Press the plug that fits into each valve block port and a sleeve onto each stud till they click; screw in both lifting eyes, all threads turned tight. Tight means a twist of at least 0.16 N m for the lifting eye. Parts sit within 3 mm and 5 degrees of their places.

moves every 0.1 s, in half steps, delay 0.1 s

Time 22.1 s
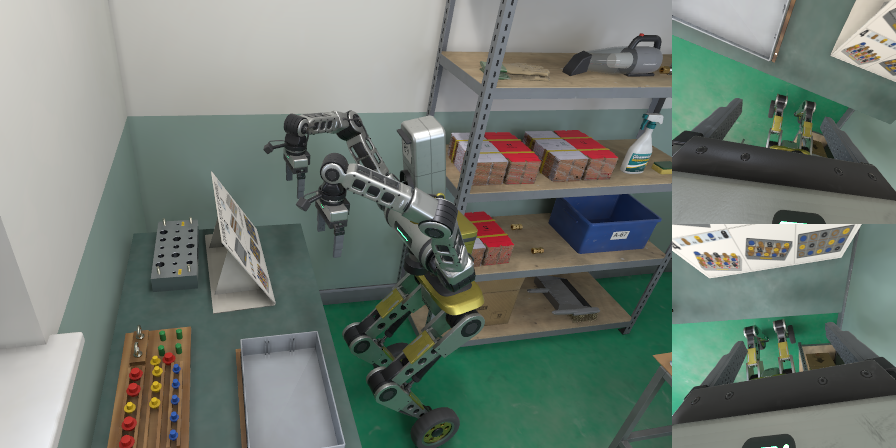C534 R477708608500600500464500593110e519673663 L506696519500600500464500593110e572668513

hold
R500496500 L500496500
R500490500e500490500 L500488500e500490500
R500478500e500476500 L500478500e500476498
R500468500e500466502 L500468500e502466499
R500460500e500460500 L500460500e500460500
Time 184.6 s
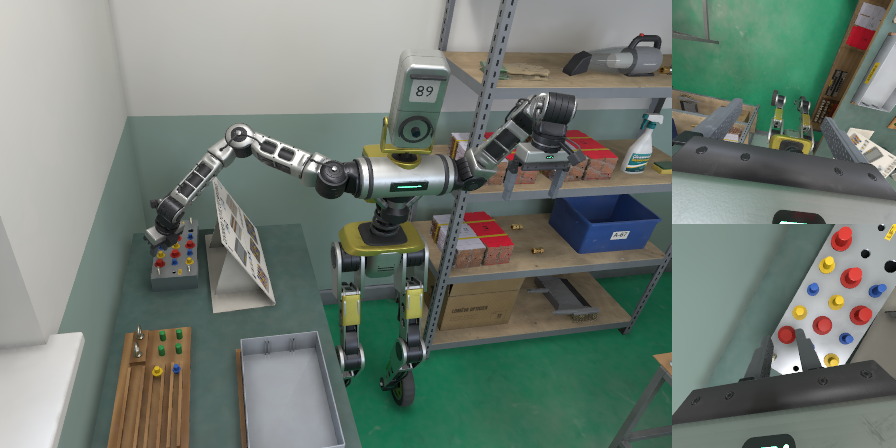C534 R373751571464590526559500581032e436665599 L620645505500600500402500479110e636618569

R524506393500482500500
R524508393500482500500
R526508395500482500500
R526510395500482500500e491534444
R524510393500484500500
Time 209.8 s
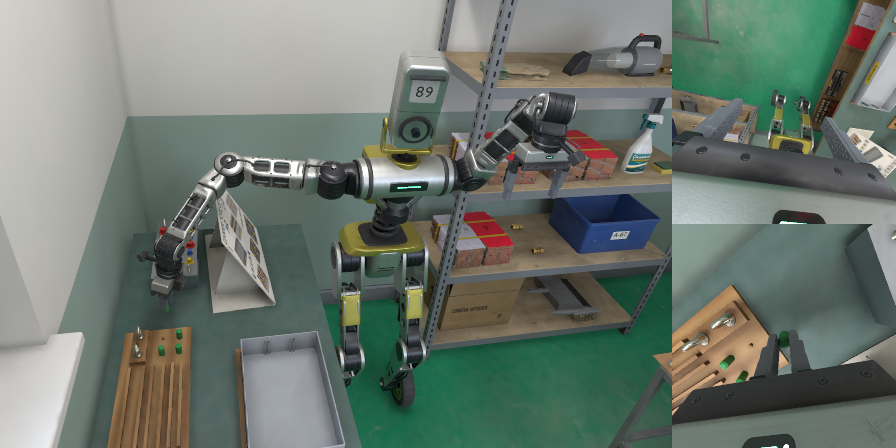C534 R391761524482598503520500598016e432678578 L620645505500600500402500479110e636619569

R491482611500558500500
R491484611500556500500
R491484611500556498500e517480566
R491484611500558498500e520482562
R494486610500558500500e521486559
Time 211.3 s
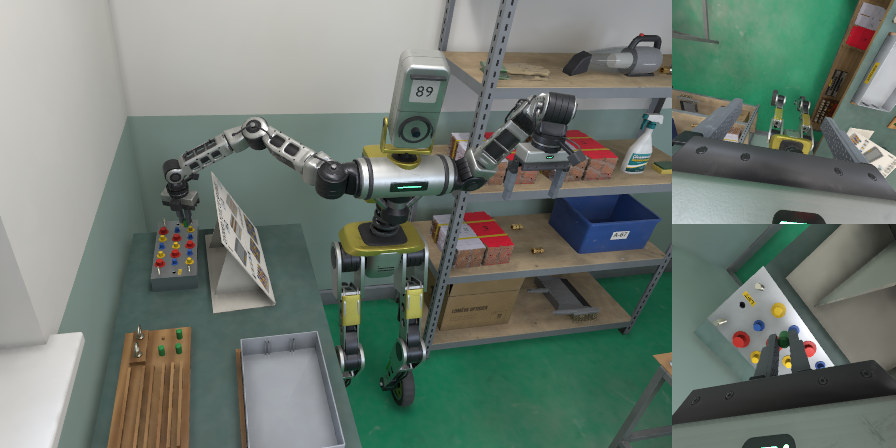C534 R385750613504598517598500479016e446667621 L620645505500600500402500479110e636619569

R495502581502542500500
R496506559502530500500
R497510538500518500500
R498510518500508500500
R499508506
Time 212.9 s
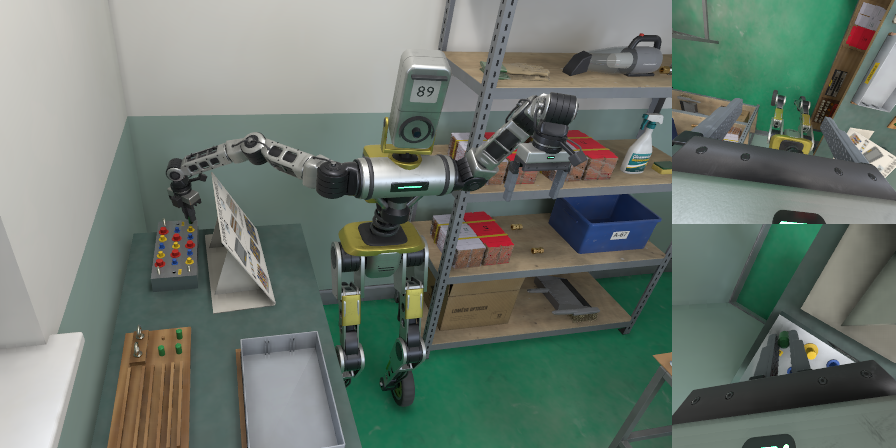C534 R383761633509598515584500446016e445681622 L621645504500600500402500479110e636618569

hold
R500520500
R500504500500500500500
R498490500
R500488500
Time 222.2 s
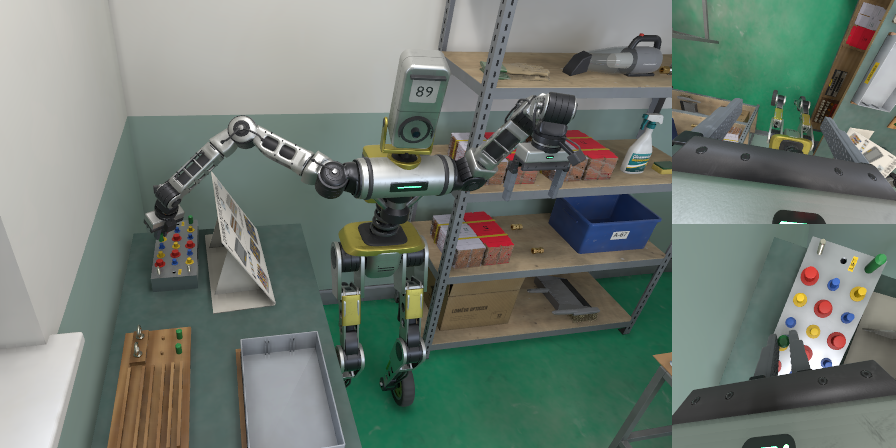C534 R370748587468590530569500572016e439658601 L620645505500600500402500479110e636619569

R476496599500504500500
R476498599500506500500
R474502599502506500500
R476506589502504500500
R482510576500504502500
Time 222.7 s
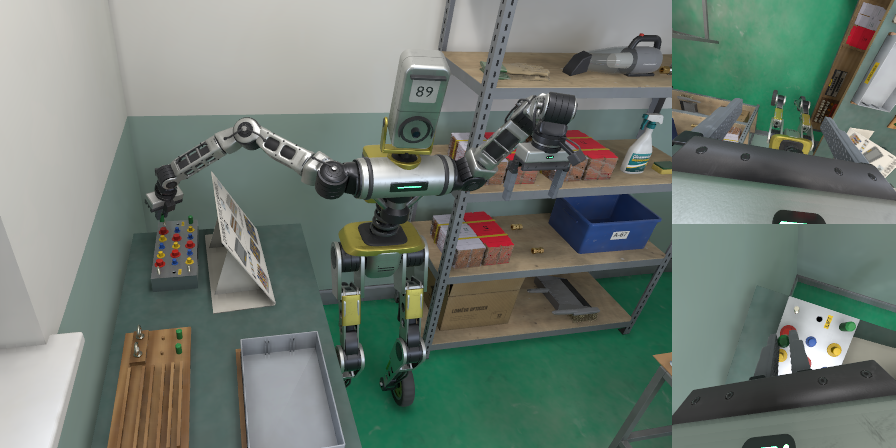C534 R362748617470590532573500569016e442664611 L620645505500600500402500479110e636619569

R487516554
R490518533500502500500
R494514515
R499510504
hold
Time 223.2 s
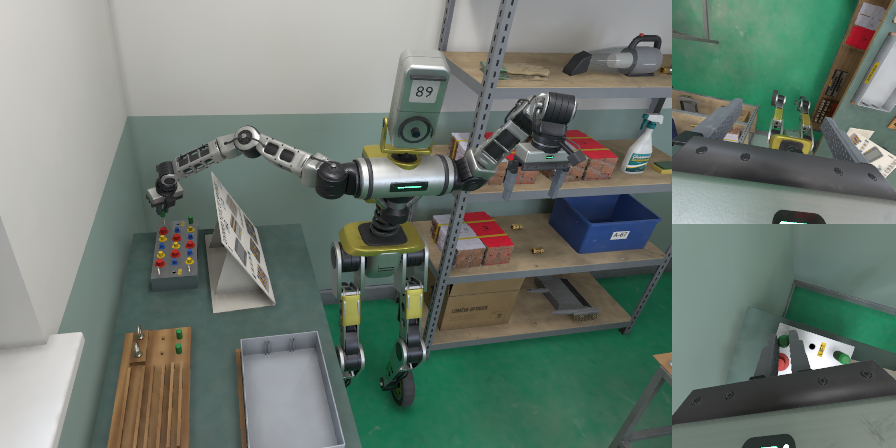C534 R360752628471590532574500567016e441672615 L620645505500600500402500479110e636619569

hold
hold
R500506500
R500514500
R500526500
R500538500
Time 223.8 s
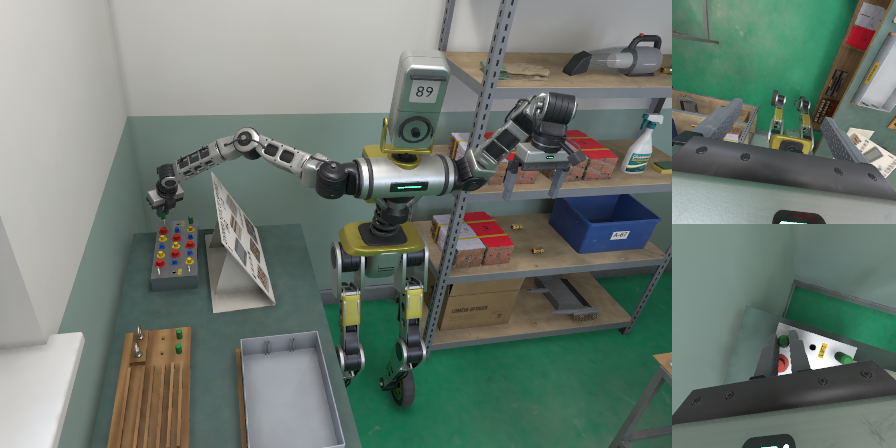C534 R360754628470590532574500567016e441674615 L620645505500600500402500479110e636619569

R498546500500500500500
R495544503
R495530503
R495530503
hold
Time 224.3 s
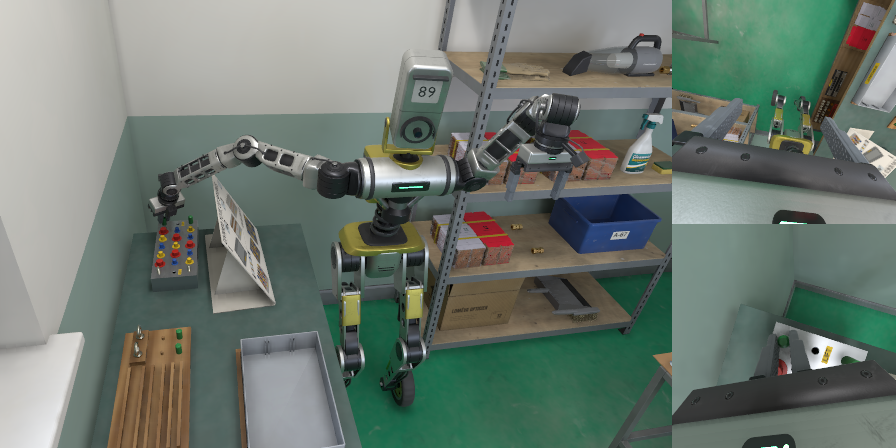C534 R360760628469589533574500567016e440680613 L622646504500600500402500479110e636618569

R496526501
R499512498
R501498496
R501494496
hold
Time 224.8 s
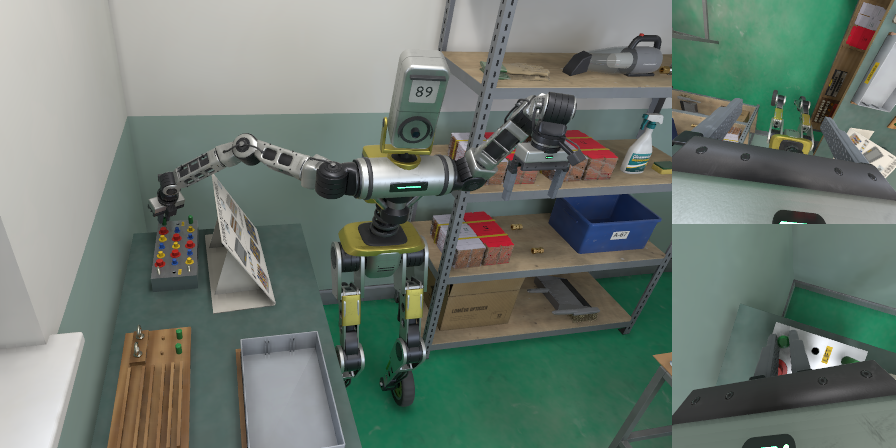C534 R360761628470590533574500567016e440678614 L620645505500600500402500479110e636619569

hold
hold
R500500500500500500500
hold
hold
hold
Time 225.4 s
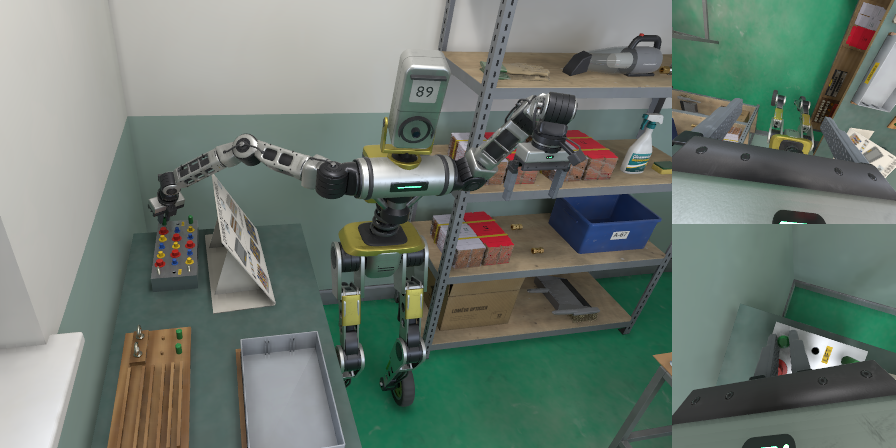C534 R360761628470589533574500567016e440679614 L620645505500600500402500479110e636619569

R500500498500500500516
hold
hold
hold
R502498500
R500482500
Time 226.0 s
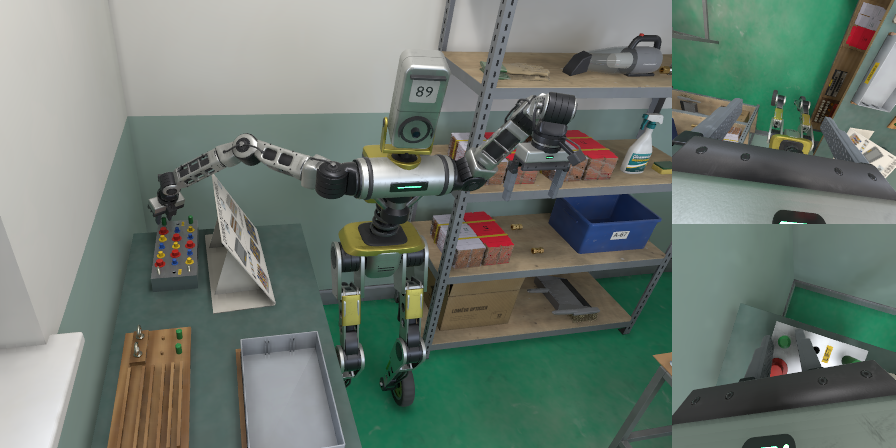C534 R360761628470589533574500567032e440678614 L620645505500600500402500479110e636619569

R500462498498500500500
R503444486497492497500
R509434471497480495500
R518438445495472495500
R526450418494470492500
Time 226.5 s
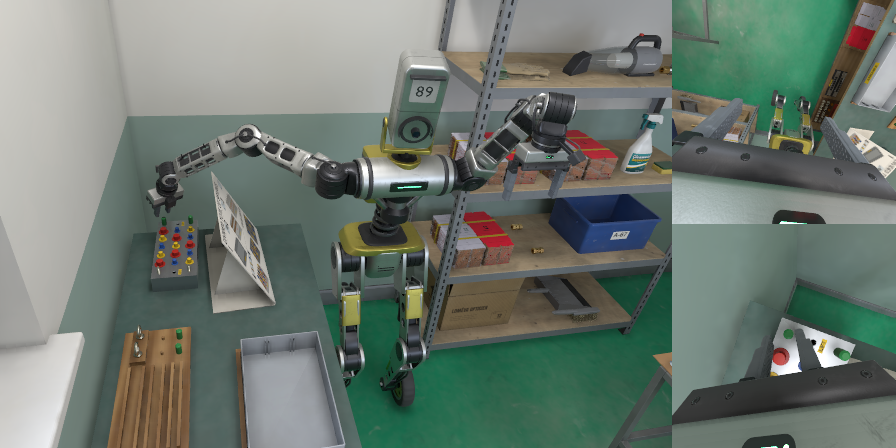C534 R361749625470591529569500572032e443670616 L620645505500600500402500479110e636619569

R530468402494468492500
R531484396496468493500
R534494395496468491500
R534500395496468491500
R534504395496468491500
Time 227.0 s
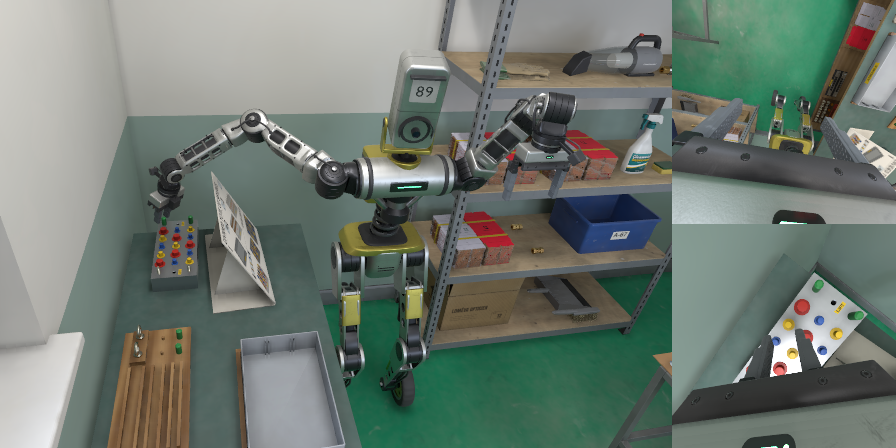C534 R369741599469594516545499589032e446659616 L620645505500600500402500479110e636619569

R536508395496468491500
R536512395496468491500
R536514395497468489500
R535514397498468489500
R535516397498468491500
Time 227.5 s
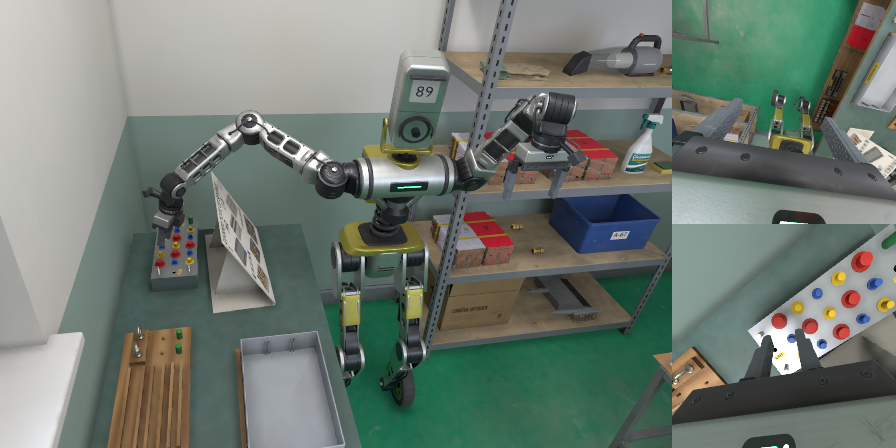C534 R379743570475597504516500599032e442659610 L620645505500600500402500479110e636619569

R535520397500468492500
R535522397500468490500
R535522399500468490500
R534522401500468490500
R535524399502468492500
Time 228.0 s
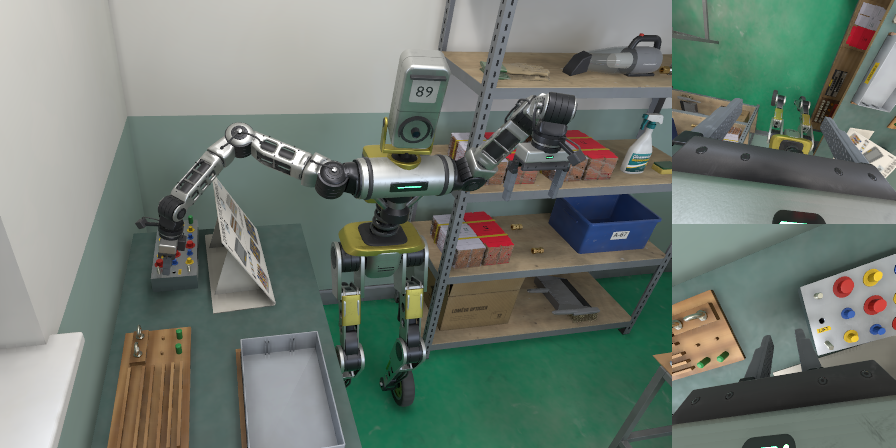C534 R388748542483599498485499599032e436664597 L620645505500600500402500479110e636619569

R535526399502468492500
R536528402502468490500
R534528403502470490500
R534530403504470493500
R533532405504468493500
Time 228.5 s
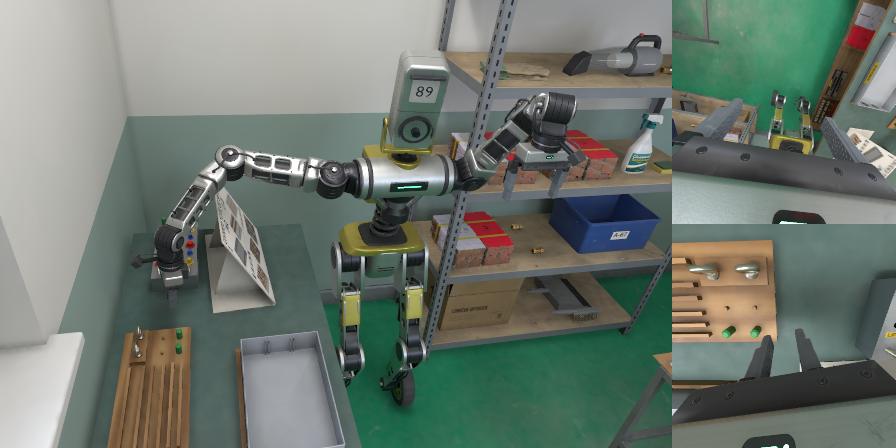C534 R398756515493600497456500590032e432674577 L620645505500600500402500479110e636619569

R531530413504470493500
R526528426503474495500
R520526445503482497500
R512524466502488499500
R506518483
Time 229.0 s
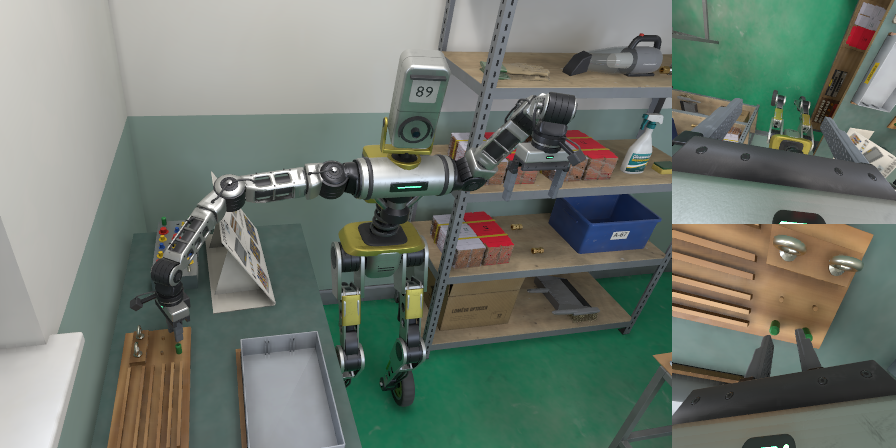C534 R406764493500600500435500576032e436686555 L620645505500600500402500479110e636619569

R501512494
hold
hold
hold
hold
R500512500
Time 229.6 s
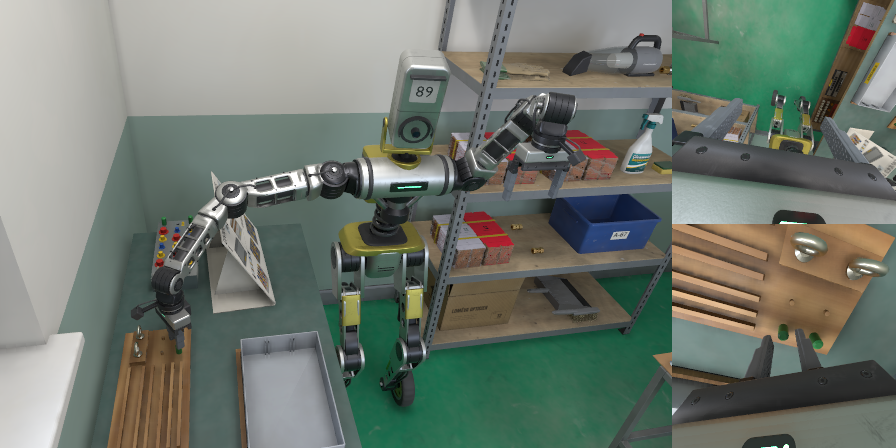C534 R407767491500600500433500574032e437688552 L620645505500600500402500479110e636619569

R502522499
R502528499
R500526500
hold
R500504502
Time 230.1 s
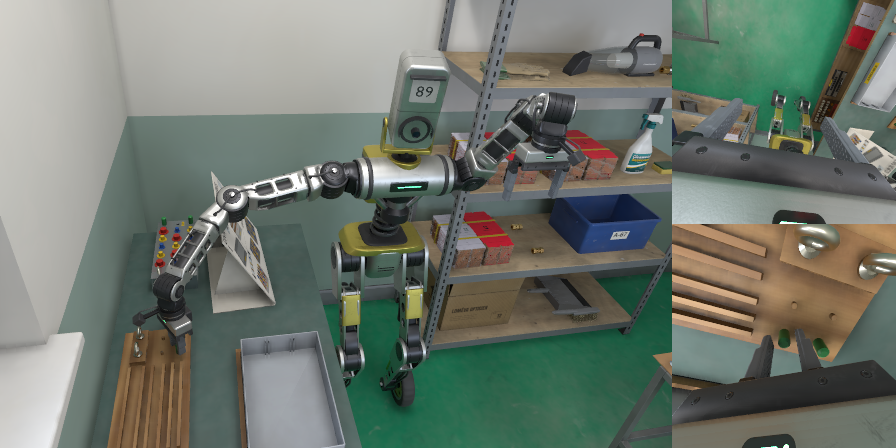C534 R407772491500600500433500574032e438690550 L620645505500600500402500479110e636619569

hold
hold
R498500500500500500469
hold
hold
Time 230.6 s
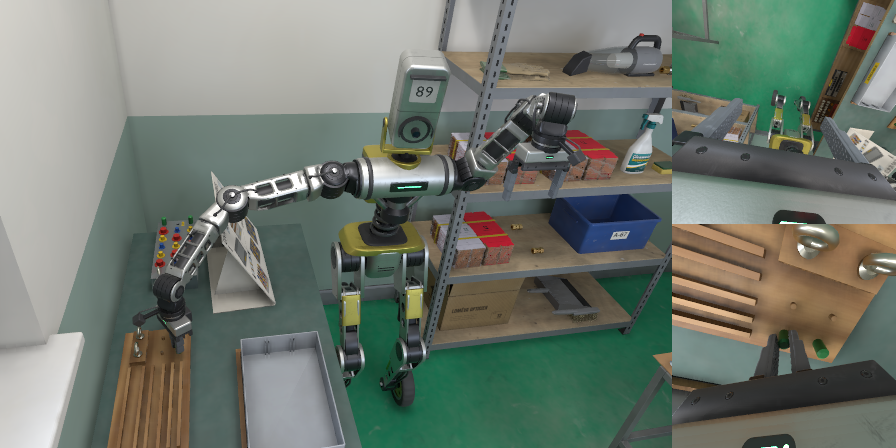C534 R407772491500600500433500574016e438690550 L620645505500600500402500479110e636619569

hold
R502496500
R502482499
R497464503
R487458528500496500500
R474458555500492500500
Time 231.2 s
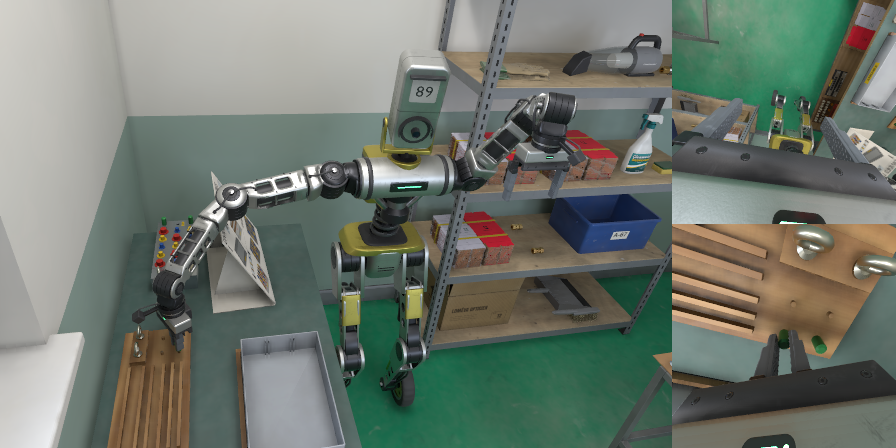C534 R407769491500600500433500574015e437688552 L620645505500600500402500479110e636619569

R465462576500492498500
R460468587500492498500
R459472591500490500500e487464569
R457474590500490500500e494468566
R457476592500490498500e499470562
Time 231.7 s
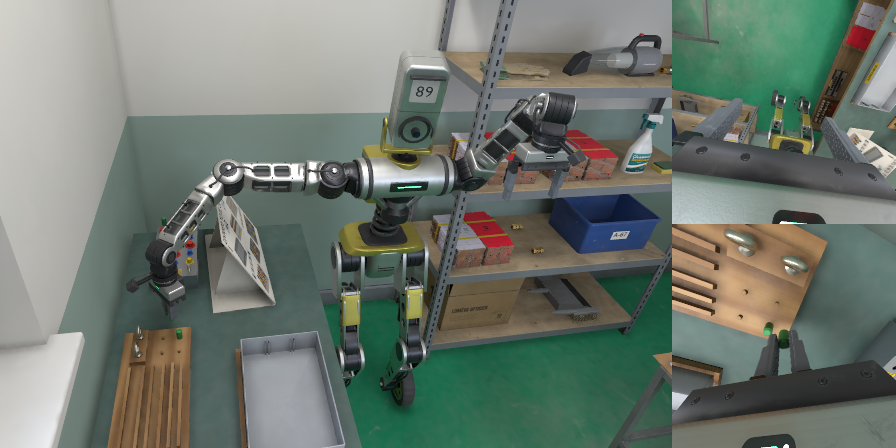C534 R397759512499600500427500569015e432678569 L620645505500600500402500479110e636619569

R456478594500490500500e499474555
R457480592500490500500e503478554
R457482592500490500500e504486550
R456484594502490500500
R457486592502490500500
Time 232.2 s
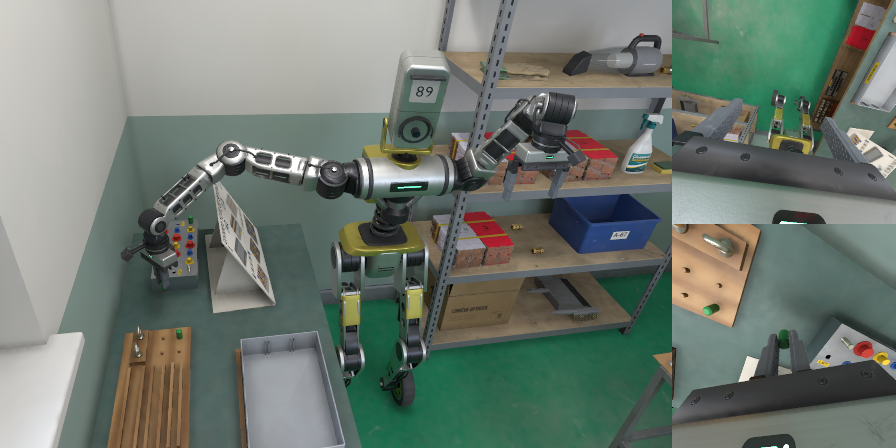C534 R386753537500600499421500561015e433671585 L620645505500600500402500479110e636619569

R461490583500492500500
R466496572500492500500
R475504554
R483510535502498500500
R492510515
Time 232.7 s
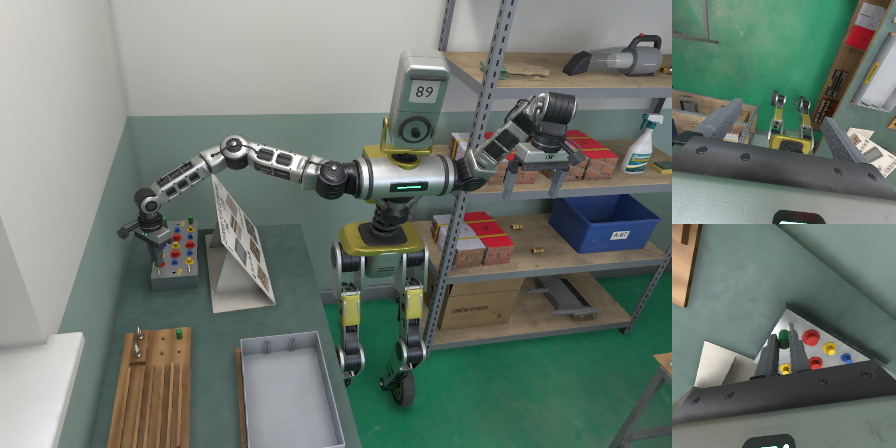C534 R376751558500600500417500555015e434671593 L620645505500600500402500479110e636619569

R499508504
R500506500
hold
hold
hold
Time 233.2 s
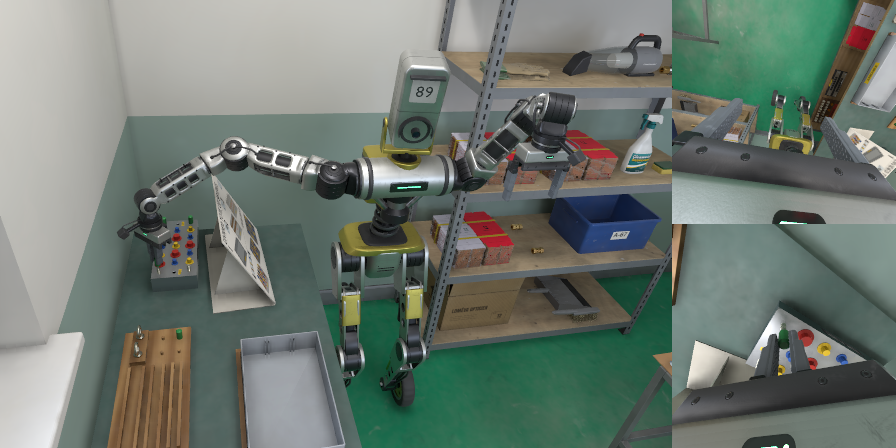C534 R375753560500600500416500555015e434673593 L620645505500600500402500479110e636619569

R500504498
R500512498498498500500
R500526498
R500536500500500500500
R500540500
R498538500
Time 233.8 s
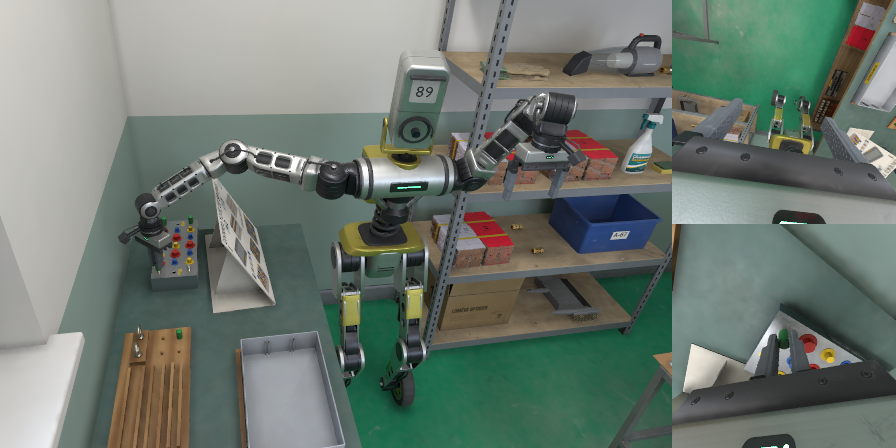C534 R375757560500600499416500554015e433675592 L620645505500600500402500479110e636619569

R500526500
R500526500
hold
R500518500
R500504500
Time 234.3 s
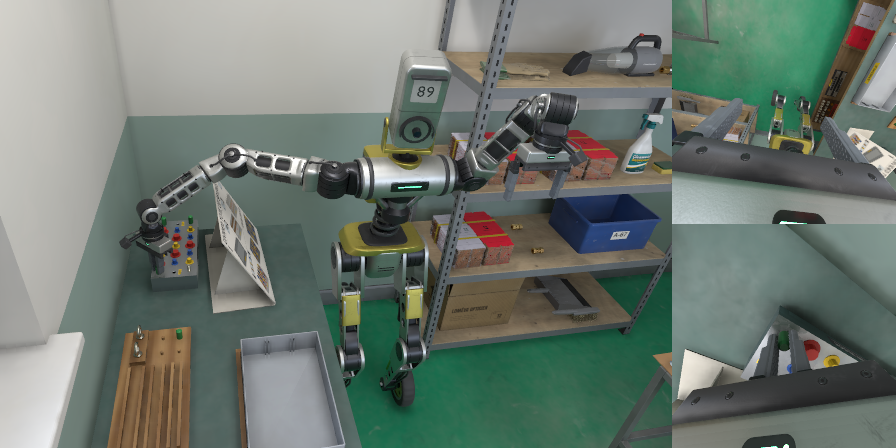C534 R375762560500600499416500555016e433678591 L621645505500600500402500479110e636619569

R500490500
R500488500
hold
hold
hold
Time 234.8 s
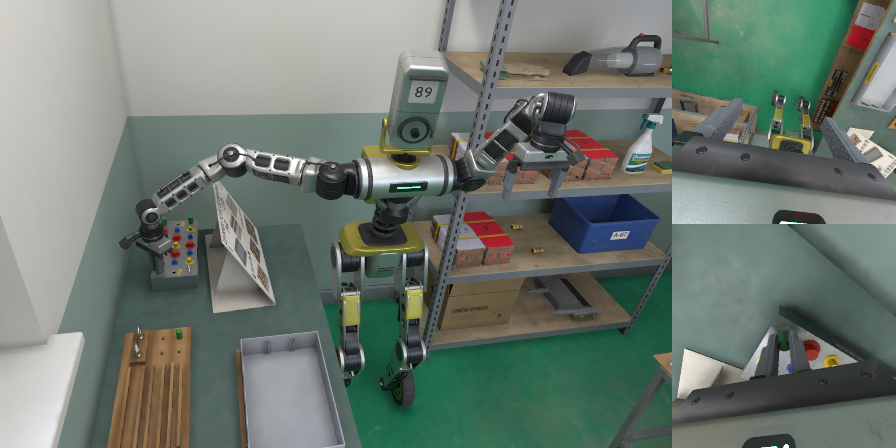C534 R375762560500600500416500554015e433677591 L620645505500600500402500479110e636619569

R502498500
hold
hold
hold
R500500500
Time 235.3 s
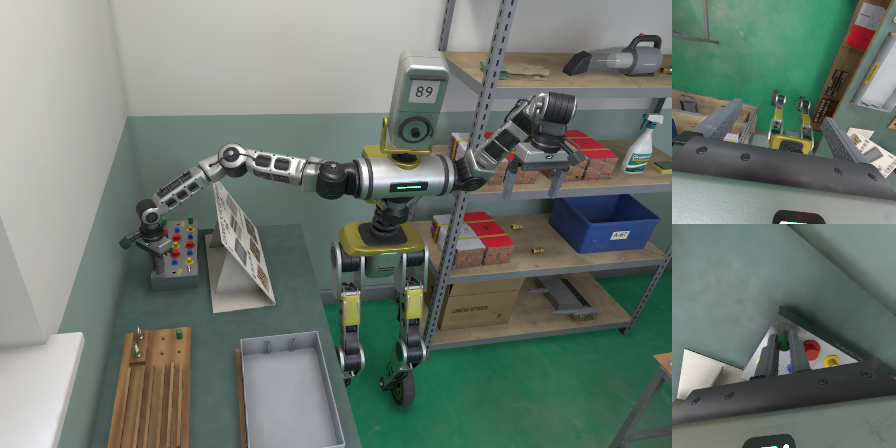C534 R375762560500600500416500554015e433677591 L620645505500600500402500479110e636619569

hold
hold
hold
R500500500500500500517
hold
hold
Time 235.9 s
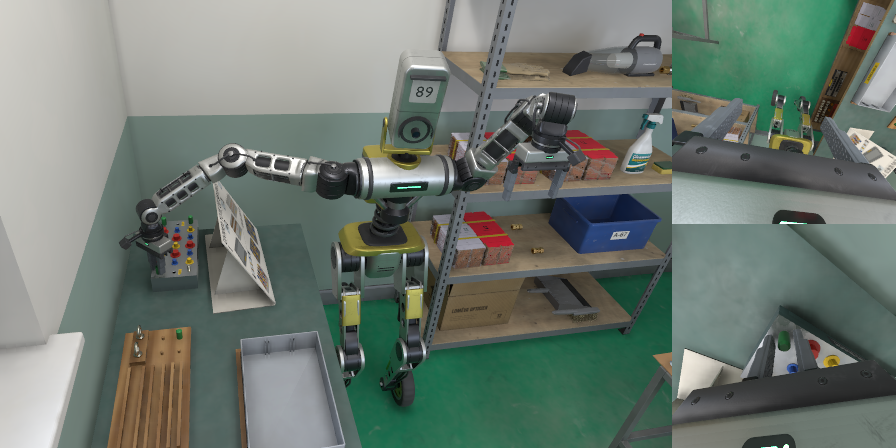C534 R375762560500600500416500554032e433677591 L620645505500600500402500479110e636619569

hold
hold
R500484500
R500460500
R502440499500506500500
R504426491500516500500
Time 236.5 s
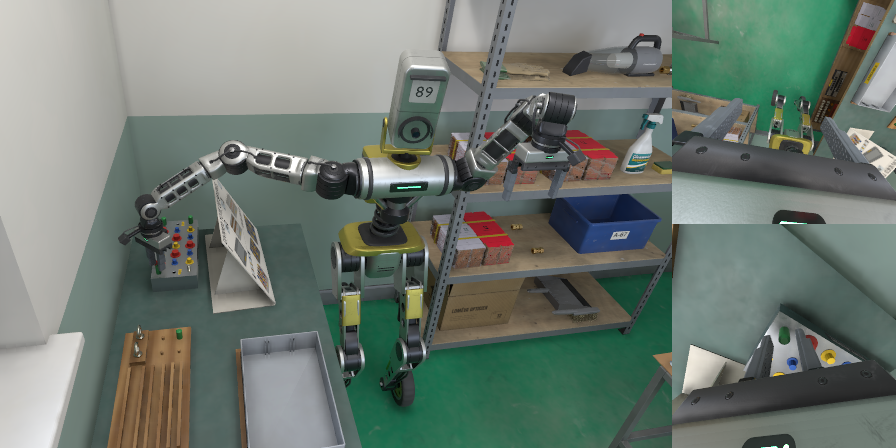C534 R375756560500600500416500555032e433675592 L620645505500600500402500479110e636619569

R516428467500524500500
R531442442500528500500
R541468424500530498500
R546494414500532498500
R546514410500530500500
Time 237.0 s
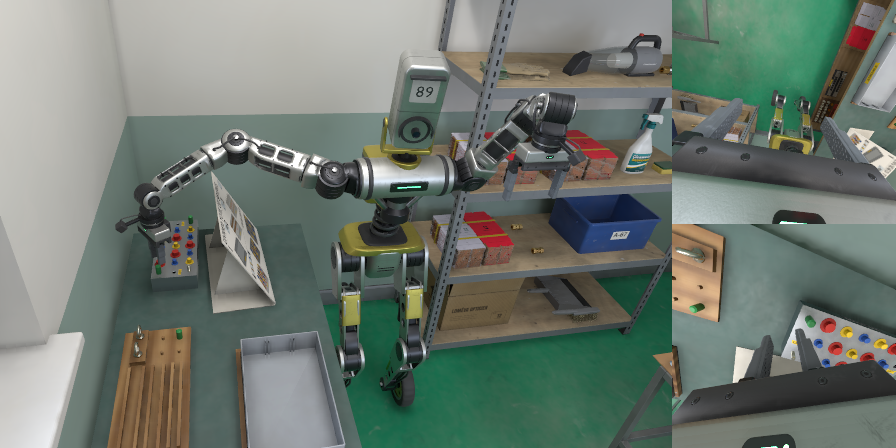C534 R382742546500600500432500573032e435666592 L620645505500600500402500479110e636619569

R546526410500530500500
R546536414500530500500
R545542416498530500500
R542546420498530500500
R542550422500530500500
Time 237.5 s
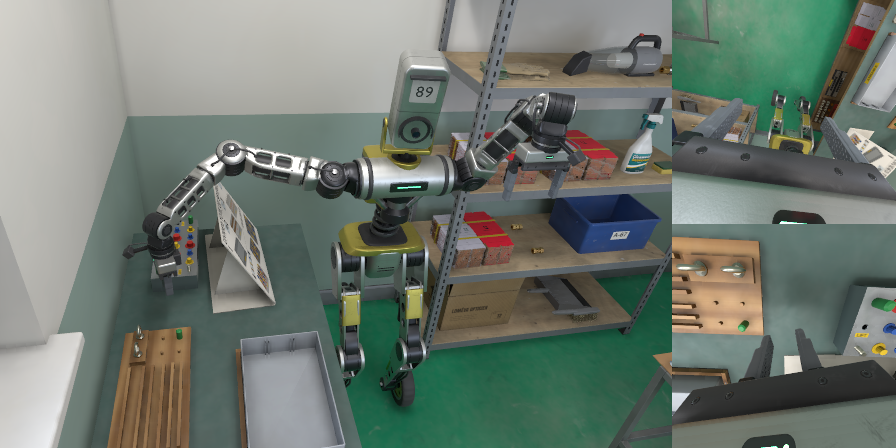C534 R394749524500600500453500588032e433669580 L620645505500600500402500479110e636619569

R538552429500528500500
R532550438500526500500
R523544454498520500500
R515536471498512500500
R508524485500506502500
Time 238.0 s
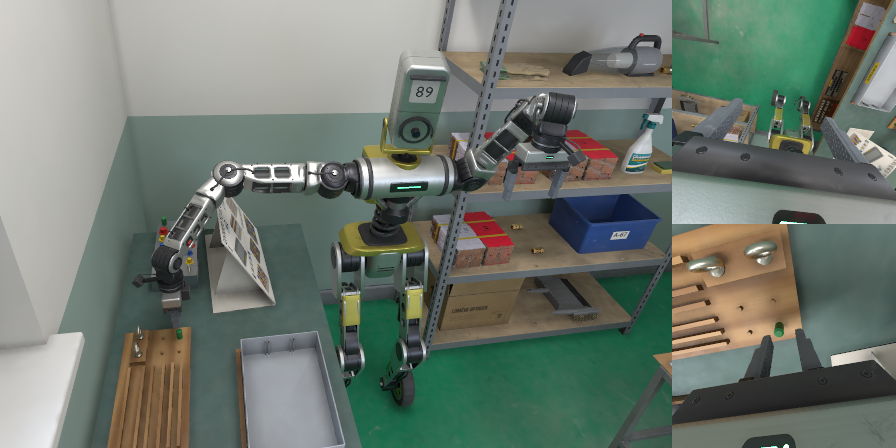C534 R403763506501600500477500597032e433679566 L620645505500600500402500479110e636619569

R503514495
R500506500500500500500
hold
hold
R500502500
R500512500
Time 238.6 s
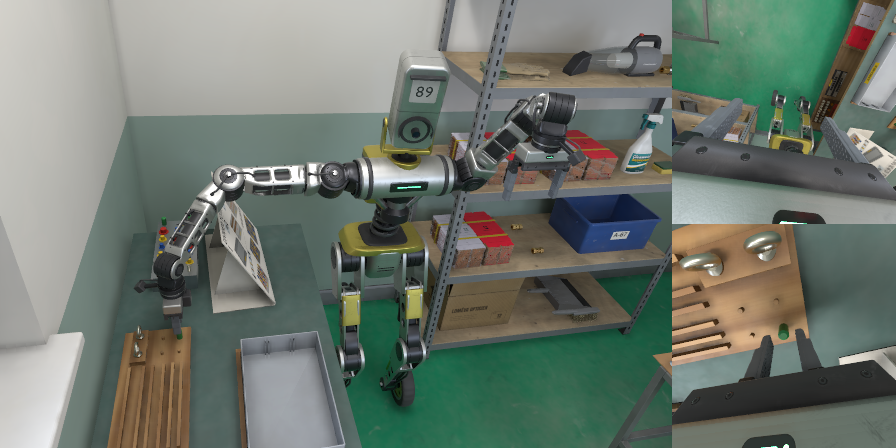C534 R404766505500600500479500598032e433681563 L620645505500600500402500479110e636619569

R502522500
R502526500
R500526500
R498516500
hold
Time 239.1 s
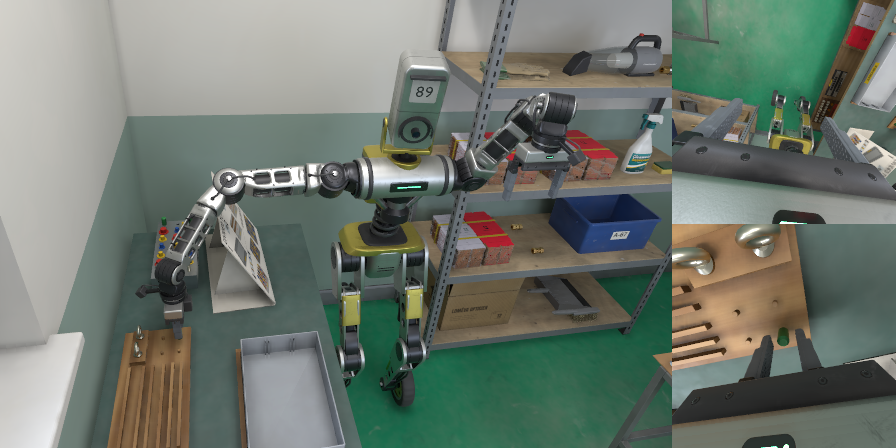C534 R404771505500600500479500598032e434683561 L620645505500600500402500479110e636619569

hold
hold
R500500500500500500468
hold
hold
hold
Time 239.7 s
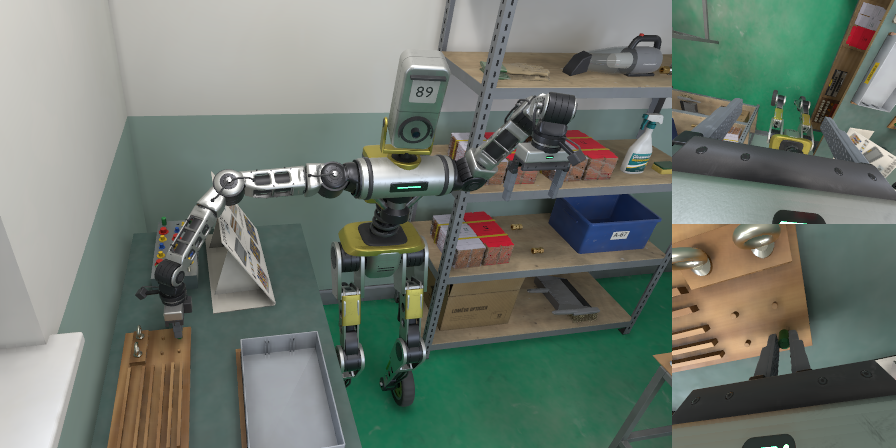C534 R404772505500600500479500598016e434683561 L620645505500600500402500479110e636619569

R500490500
R502472500
R500462518500508500500
R494466552500518500500
R490470576500528500500
